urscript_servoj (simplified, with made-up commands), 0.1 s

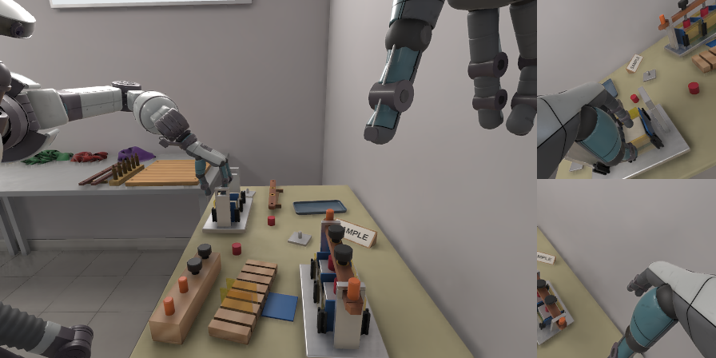R joints 23 110 19 91 106 -64 8, 679 -612 430, 0 0 -100, 100 0 0, 119, tips 21 -14 152, 30 130 154, 6 130 155. L joints 127 59 -106 134 49 -60 67, 608 123 117, 4 -2 -100, -93 38 -5, 24, tips 21 -33 155, 33 -86 157, 8 -70 150. Torso joints 405. Base. Camera 446 -784 461, 35 88 -32, 93 -37 -2
right: servoj([0.4078, 1.9252, 0.3235, 1.5915, 1.8450, -1.1181, 0.1442])
right: rq_move(0)
right: set_thumb([0.021, -0.014, 0.152])
right: set_index([0.030, 0.130, 0.154])
right: set_middle([0.006, 0.130, 0.155])
left: servoj([2.2179, 1.0222, -1.8568, 2.3444, 0.8587, -1.0399, 1.1641])
left: rq_move(203)
left: set_thumb([0.021, -0.033, 0.155])
left: set_index([0.033, -0.086, 0.157])
left: set_middle([0.008, -0.070, 0.150])
set_torso([0.405])
set_base([0.000, 0.000, 0.0000])

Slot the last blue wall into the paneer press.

left: rq_move(100)
left: set_thumb([0.022, 0.008, 0.153])
left: set_index([0.026, -0.126, 0.154])
left: set_middle([0.007, -0.055, 0.101])
